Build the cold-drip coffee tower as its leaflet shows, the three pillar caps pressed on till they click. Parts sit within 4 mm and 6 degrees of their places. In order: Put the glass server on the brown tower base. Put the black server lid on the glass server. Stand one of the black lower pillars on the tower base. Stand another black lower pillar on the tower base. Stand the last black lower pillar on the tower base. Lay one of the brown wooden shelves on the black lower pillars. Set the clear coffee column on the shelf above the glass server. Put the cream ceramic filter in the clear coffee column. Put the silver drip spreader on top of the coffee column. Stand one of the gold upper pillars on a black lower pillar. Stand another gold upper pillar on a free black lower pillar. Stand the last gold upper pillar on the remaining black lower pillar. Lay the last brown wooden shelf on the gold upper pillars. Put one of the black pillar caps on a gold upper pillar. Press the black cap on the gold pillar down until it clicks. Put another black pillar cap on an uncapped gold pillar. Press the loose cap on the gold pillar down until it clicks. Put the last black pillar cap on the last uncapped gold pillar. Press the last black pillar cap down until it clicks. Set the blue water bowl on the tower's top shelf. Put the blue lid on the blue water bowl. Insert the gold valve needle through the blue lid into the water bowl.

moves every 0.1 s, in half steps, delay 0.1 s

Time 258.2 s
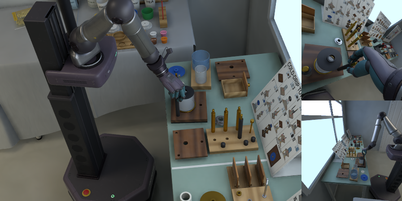C546 R499837579499600498581500441017t515531625i524561625m506564625r490542558l478541552e456706562

Rt500498500m500501500r500499504l501497503
Rr500500504l501498503
Rl501499503
Rr500500502l500500502
Rr500500502l500500502
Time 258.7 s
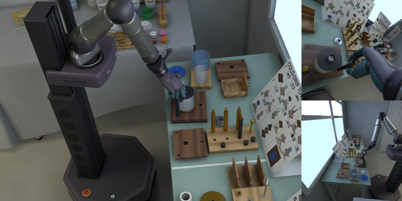C546 R499837579499600498581500441023t515528625i524565625m506566625r490541564l479539558e456706562

hold
Rr500499502l500500502
hold
R497496499t500498500i500503500m500502500
R497478499
R498454501
R504430499e441436536
R513418493500502500500
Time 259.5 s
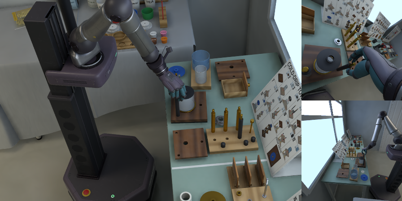C546 R499833579499600498581500441027t515526625i524568625m506568625r490541566l479539560e451700565

R535426479502504499500
R558442467502506499500
R583462452502510499500
R599472444500512500500e518512496
R610480438500512500500e532524482
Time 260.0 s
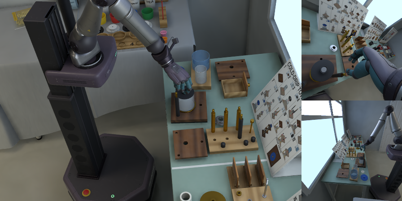C546 R510820573499600499578500438027t515526625i524568625m506568625r490541566l479539560e445694571

R611482437500512500500e538534476
R613488435499512498500
R611492435499514498500
R613498435499514498500
R613502437501512497500
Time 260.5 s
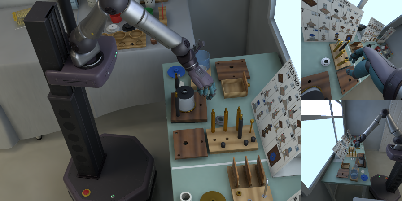C546 R532817560499600499573500431027t515526625i524568625m506568625r490541566l479539560e452700566

R613506437501512497500
R610510438499512498500
R602514441499512498500
R588520448499510498500
R563526463499508498500
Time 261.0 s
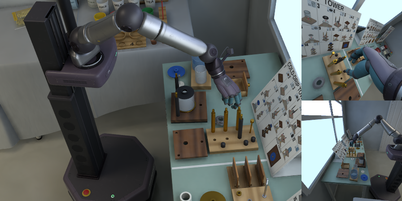C546 R559819546499600500565501424027t515526625i524568625m506568625r490541566l479539560e466719559

R537532478
R516524490
R505512496
hold
hold
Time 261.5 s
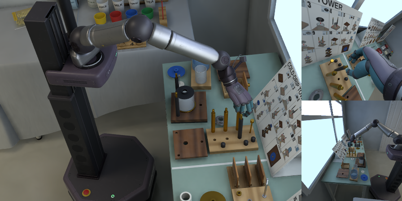C546 R565824542500600500563500423027t515526625i524568625m506568625r490541566l479539560e470726559

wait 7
R498498501
hold
hold
R496520501
R496542501
R496562501
R499566503
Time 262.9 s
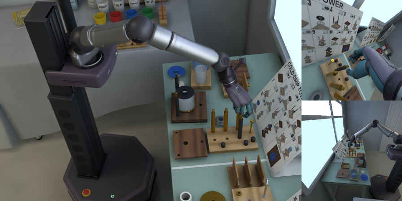C546 R565827542500600500563500423027t515526625i524568625m506568625r490541566l479539560e471727559

R498558501
R498546501
R498526501
hold
hold
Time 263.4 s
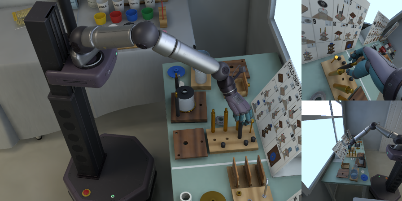C546 R566839542500600500563500423027t515526625i524568625m506568625r490541566l479539560e475734559

Rt500507500i500496500m500495500
hold
Ri500496500m500495500
Rt500505500i500496500m500495500
Rt500505500i500496500m500495500
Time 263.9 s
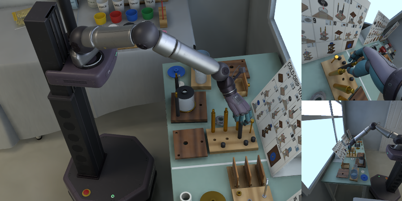C546 R565839542500600500563500423017t515532625i524564625m506563625r490541566l479539560e475734559

Rt500501500i500496501m500497500
Ri500496500m500500499
Ri500495500
Ri500494499
Rt500504499i499499500m500498500
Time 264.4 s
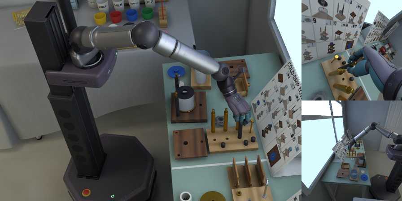C546 R565839542500600500563500423013t515532625i524558626m506562625r490541566l479539560e475734559

Rt500509497i499498499m500497499r500500499l500501499
Rt501510497m500497499r500500497l501500497
Ri499497499m500496499
Rt501506499m500496499r500500497l501500497
Rr500500497
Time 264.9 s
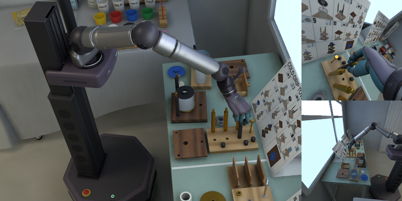C546 R565839542500600500563500423011t515535624i524558626m507562625r490540563l479539557e475734559

Rl500501498
Rr499501498
hold
hold
R497484499
R497468499
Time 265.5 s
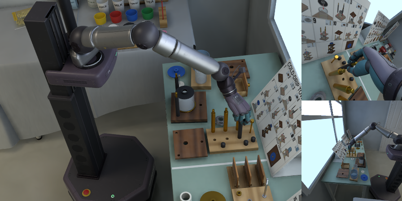C546 R565839542500600500563500423011t515534625i524558626m507561626r490541560l479540555e475734559

R497452499
R495446498500502500500
R478450493500504500500
R457456486500508500500t500508498l500501499
R425466474500514500500m499496498r500501499
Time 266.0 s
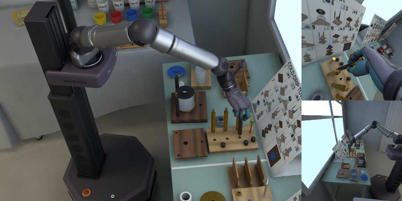C546 R564830541500600500562500422011t515534625i524558626m507561626r490541560l479540555e471726558

R401474465500520500500i499496499r500501498l500501498
R382478459501524502500m500495498
R374482462501524502500
R377484476501528502500r500500499
R386486500500530500500
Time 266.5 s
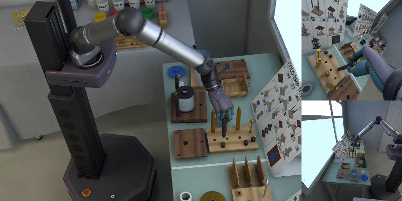C546 R542825534500600500550500413011t515534625i523558626m507561625r490542558l478541553e459712557

R405490538500532500500
R428494572500532500500
R458500604501530502500
R480504624501528502500
R496506637501526502500
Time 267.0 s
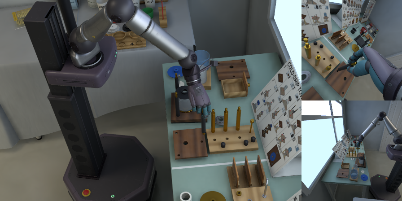C546 R525824546500600500528500404011t515534625i523558626m507561625r490542558l478541552e458705566

R501506642501526502500
R503508641501526502500
R504506637500524500500
R504506630500522500500
R504506619500520500500
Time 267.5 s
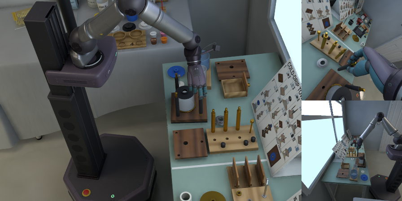C546 R526825575500600500510500400011t515534625i523558626m507561625r490542558l478541552e468709579

R502510597501518502500
R500516572501514502500
R498524543
R498526524500504500500
R497520510
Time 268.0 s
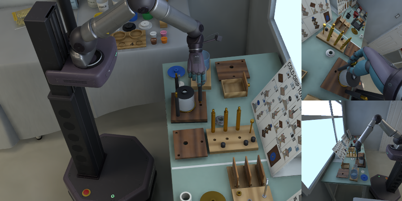C546 R527828592500600500499500400011t515534625i523558626m507561625r490542558l478541552e474713585

hold
hold
hold
hold
hold
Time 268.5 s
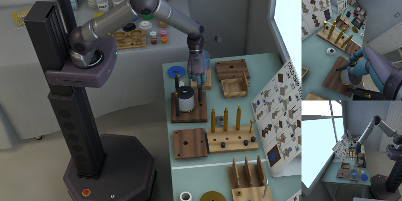C546 R527831594500600500498500400011t515534625i523558626m507561625r490542558l478541552e475715586

R499500496
hold
R499498496
hold
hold
hold
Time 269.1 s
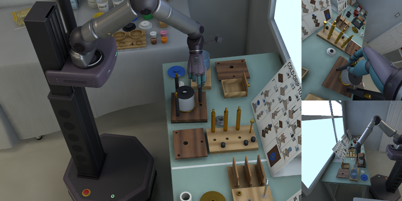C546 R527831593500600500498500400011t515534625i523558626m507561625r490542558l478541552e475715586

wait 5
R499510498
R502520499
R502526499
R500524500
R497516499
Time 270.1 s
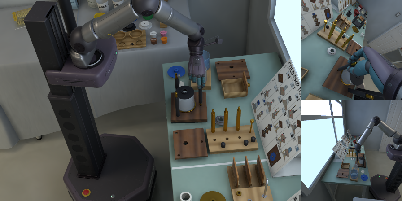C546 R527834593500600500498500400011t515534625i523558626m507561625r490542558l478541552e477718586

hold
hold
hold
R497506499
R497514499t500506498i500497499m499496498
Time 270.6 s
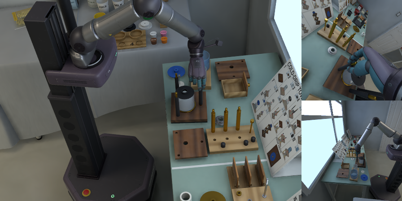C546 R527836593500600500499500400011t515534625i523558626m507561625r490542558l478541552e478719587

Rt500502500i500499500m500499500
Rt500499500i500501500m500501500
Rt500497500i499504500m501504500
R497500499t500495500i500506500m500505500
Rt500493499i500508499m500507499r500500502l501498502
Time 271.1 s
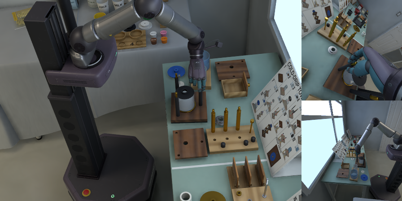C546 R527838593500600500499500400017t515531625i523562626m507564625r490542558l478541552e479720587

Rt500496500i500505500m500502500l501498503
Ri500502500r500499506l501498503
Rt500501500l500500505
Rr500499505l500500503
Rr500499503l500500503
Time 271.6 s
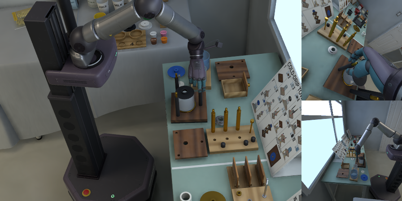C546 R527838593500600500499500400024t515527625i524566626m507567625r490541564l479539558e479720587

Rr500500502
Rr500500501
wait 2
R497474499t500498500i500502500m500501500
R497448497t500495500i500505500m500505500
R494422489t500483500i500517500m500517500
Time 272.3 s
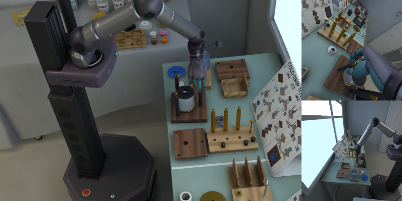C546 R527835593500600500498500400027t515526625i524568626m507568625r490540566l479539559e477718586

R492412477t500474500i500525500m500525500
R486422454
R478444431500498500500
R469482407
R464516392500496500500
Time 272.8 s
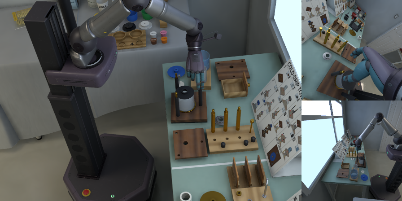C546 R524821583500600500499500400078t515500625i524593626m507593625r490540566l479539559e467707581

R463544384
R461560384
R462570386500498500500
R462576388500496500500
R462578388
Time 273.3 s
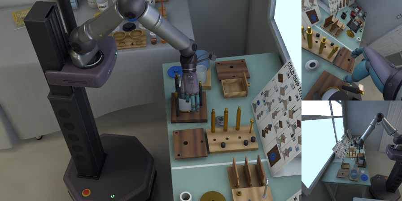C546 R517834558499600500501500400078t515500625i524593626m507593625r490540566l479539559e465710570

R463578390
R463578390499498498500
R464578392499496498500
R464576398
R468572410
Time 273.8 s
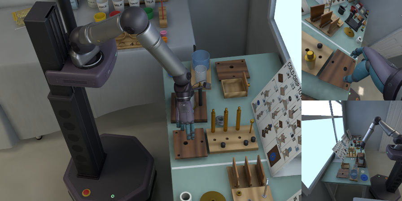C546 R509851535500600500504500400078t515500625i524593626m507593625r490540566l479539559e467720559

R477566434500498500500
R486554460
R492534484
R496516495
hold
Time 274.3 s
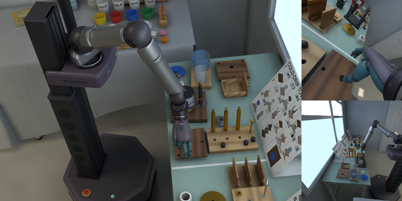C546 R506861526500600500505500400078t515500625i524593626m507593625r490540566l479539559e469728554

hold
hold
hold
hold
hold
R499498503
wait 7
R498516501
R498532501
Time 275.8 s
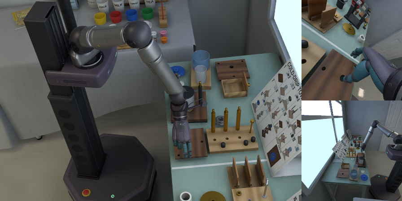C546 R506861526500600500505500400078t515500625i524593626m507593625r490540566l479539559e469729554

R498542501
R500536500
R498522501
R497510503
hold
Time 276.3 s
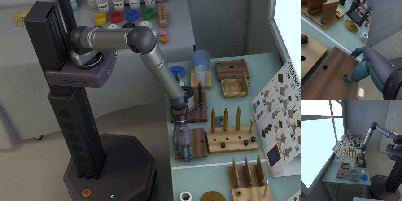C546 R506869526500600500505500400078t515500625i524593626m507593625r490540566l479539559e472734553

hold
hold
Rt500503500i500497500m500495500
hold
Ri500497500m500495500
Rt500503500i500497500m500495500
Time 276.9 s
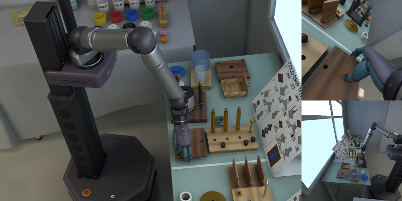C546 R506869527500600500505500400072t515503625i524590626m507588625r490540566l479539559e472735553

Ri500497500m500495500
Rt500503500i500497500m500499500
Rt500503500i500496500m500501500
Rt500498500
Ri500496500
Rt500503500i500499500m500498500
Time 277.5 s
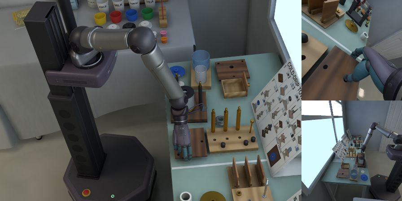C546 R506869527500600500505500400067t515504625i524585626m507586626r490540566l479539559e472735553

Rt500510500i500497500m499495499r500500498l500501498
Rt501515500i500495500m499492499r500500497l501500497
Ri500494500l501501497
Rt501514499i499492499m500492499r500500497l501501497
Rr500500497
Rl500500498
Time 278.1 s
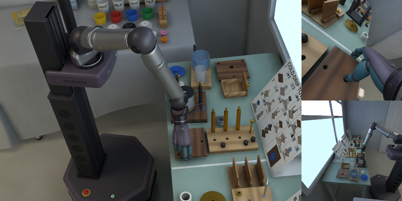C546 R506869527500600500505500400063t515506625i523584625m506584625r490540562l479540555e472735553

Rr500500497l500500498
hold
Rr500501497l500501498
R498488501
R498472501
R499446504t500515500r500501498l500501499
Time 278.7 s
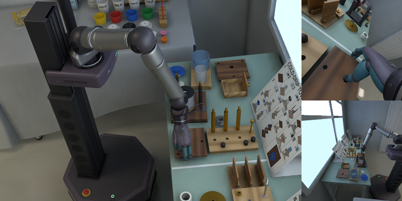C546 R506867527500600500505500400063t515506624i523584625m506583625r490541558l478541552e471733554

R499420509500502500500
R500394517
R500376525500504500500m500494499r499501499
R499368534
R499364540502504499500
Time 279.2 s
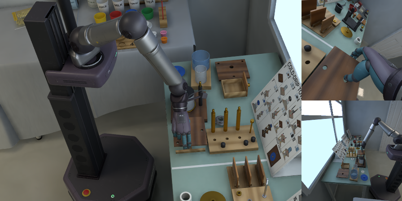C546 R507846530500600499503499400063t515506625i523584625m506584625r490542556l478542551e463715559

R500370553502504499500
R501378568
R502400590501504502500
R503424611501504502500
R503452628501504502500
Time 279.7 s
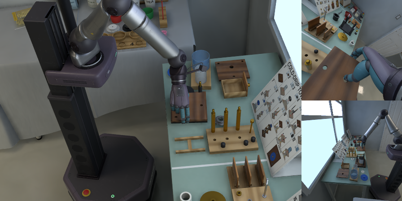C546 R507823543500600500500500400063t515506625i523584625m506584625r490543556l478542551e453701567

R504476637500504500500
R504494637502504499500
R502504631502504499500
R502510614
R500514591500502500500
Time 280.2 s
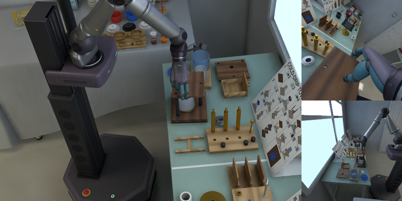C546 R508819572500600500497500400063t515506625i523584625m506584625r490543556l478542551e456698578

R501520561
R497526535
R497524516
R498516505503500501500
hold
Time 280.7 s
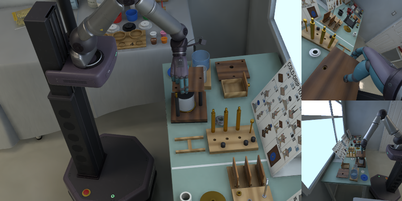C546 R508825583500600499497499400063t515506625i523584625m506584625r490543556l478542551e463702583

hold
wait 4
R497498497
hold
hold
hold
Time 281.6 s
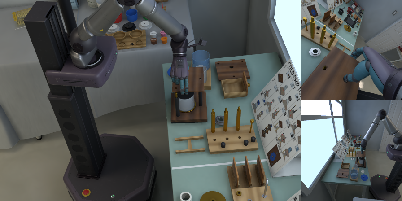C546 R508825583499600500497500400063t515506625i523584625m506584625r490543556l478542551e463702582

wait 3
Rt499514499
hold
R497498499499500498500
R497502497501500496500
R496508495501500491500
R496512495503500490500
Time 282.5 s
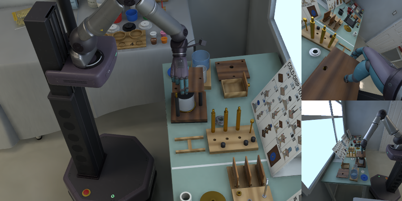C546 R508825582501600500497500400063t514506624i523584625m506584625r490543556l478542551e463702583

R496514495t502514499i500494500
R497516497
R497516497
R497510499
hold
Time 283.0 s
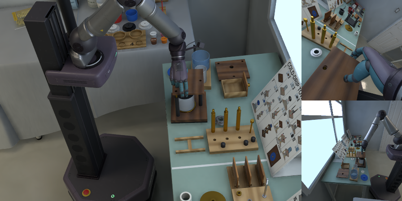C546 R508829582504600501497501400063t515506624i524584625m506584625r490543556l478542551e464704582

hold
hold
R497514499499500498500
R497526499
R498532501
R498526501501498497500
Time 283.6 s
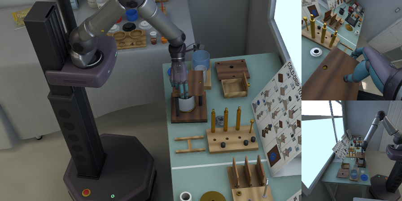C546 R508831582505600500497500400063t515506624i524584625m506584625r490543556l478542551e466705583

R497516499
R497508497499500498500t501511500i499495500m500495500
Rt500504500i500498500m500498500
Rt500499500i500501500m500501500
Rt500497500i500503500m500503500
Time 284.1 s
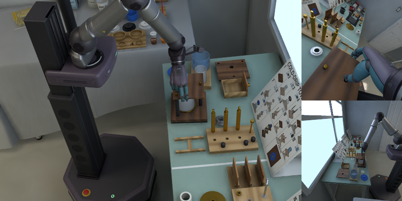C546 R508835582506600500497500400064t515506624i523584625m506584625r490543556l478542551e468707583

Rt500495500i500505500m500505500
Rt500493500i500508500m500509500r500500503l501498502
Rt500496500m500507500r500499504l500499503
R497498499t500499500m500504500r500498507l501498506
Rt500502500r500499504
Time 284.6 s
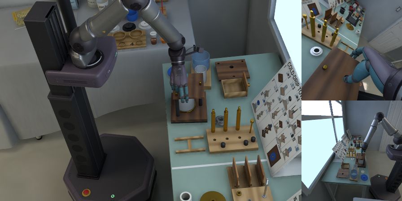C546 R508835582506600500497500400080t515498624i524593625m506593625r490542559l478540554e468707583

Rr500500504l500500503
Rr500500502l500500502
Rr500500502
Rr500500502
Rl501500501
Rr500499501
R500486500
